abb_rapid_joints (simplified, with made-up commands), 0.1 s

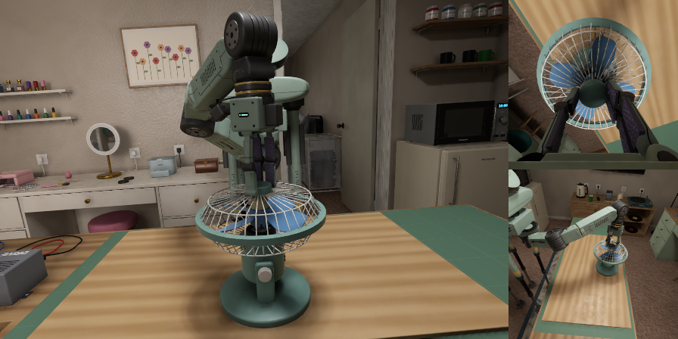R joints 36 117 -80 67 -69 108 148, 794 16 242, 1 -1 -100, -93 36 -1, 46. Torso joints 574. Base. Camera 1278 49 366, -98 -8 -21, -7 100 -6
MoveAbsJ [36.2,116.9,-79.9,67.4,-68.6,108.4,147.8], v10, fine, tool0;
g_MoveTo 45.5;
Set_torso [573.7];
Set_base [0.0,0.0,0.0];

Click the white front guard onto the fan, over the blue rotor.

MoveAbsJ [36.2,117.0,-79.9,67.3,-68.6,108.4,147.8], v10, fine, tool0;
g_MoveTo 28.3;
